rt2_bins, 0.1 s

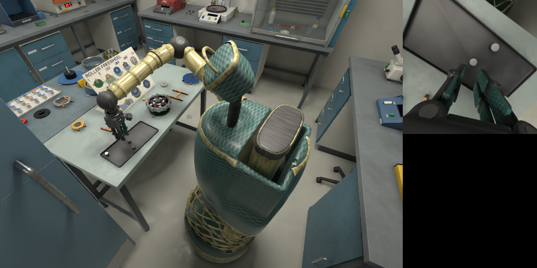R 578 206 65, 1 0 -100, -38 92 0, 28. Base. Camera -162 536 837, 38 -56 -74, -82 -57 2

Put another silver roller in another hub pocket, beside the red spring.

0 126 127 125 128 128 128 191 128 128 128
